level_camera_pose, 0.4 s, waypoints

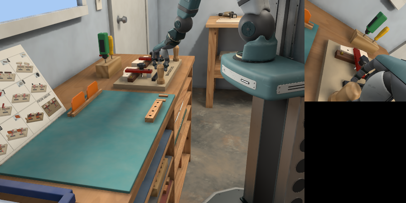R 26 382 1294, -3 100 1, -69 -3 72, 22, tips 10 22 125, 19 73 126, 7 45 69. Base. Camera 1284, -1 39 92, 100 3 0
R506596573497600501431497572022t500500500i500500500m500500500 B500500500

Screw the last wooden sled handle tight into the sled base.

R506596573497600501431497572000t493519500i509482498m500500499
